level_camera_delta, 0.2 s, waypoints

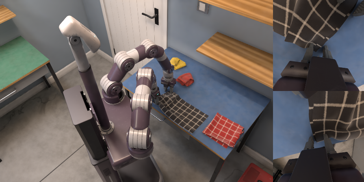R 11 1292 997, 8 100 -2, 65 -7 -76, 37. L 119 1293 1082, 3 100 -5, -85 5 52, 35. Base. Camera 2066, -7 76 65, 100 9 0

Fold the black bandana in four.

R499497501500500500501 L499492501500500500503 B500500500
